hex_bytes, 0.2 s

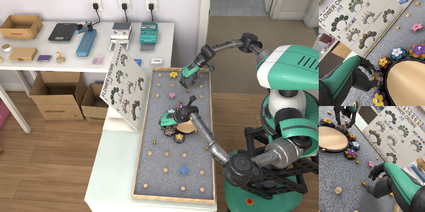R 115 1127 1111, 0 100 0, -96 0 -27, 20, tips 15 30 124, 23 65 125, 6 65 124, -10 40 66, -21 39 59. L -1 1141 827, 0 100 0, 91 0 -41, 22, tips 15 -28 125, 24 -65 126, 6 -65 125, -10 -40 66, -22 -39 59. Base. Camera 1190, -3 76 65, 100 5 0

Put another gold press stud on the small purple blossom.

8017FC86F80180081CE1780E86B7E07FA7C07ED8007CE7ED8007FC7D280780D7E17D57E6778800800800C5B800800800800800800800800800800800800800800800800800800
